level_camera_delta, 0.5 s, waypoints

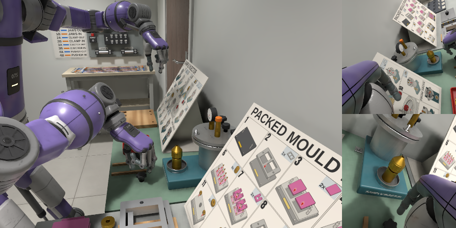R -86 377 548, 0 100 0, 94 0 -33, 21, tips 14 22 124, 15 72 125, 6 44 74, -10 40 66. L -57 157 863, 0 100 0, -70 0 71, 22, tips 15 -21 124, 15 -72 125, 6 -44 74, -10 -40 66. Base. Camera 423, 0 37 93, 100 0 0

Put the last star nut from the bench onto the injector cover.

R500523500499510501499t500500500i500500500m500500500r500500500 L500500500500500500499t500500500i500500500m500500500r500499500 B500500500
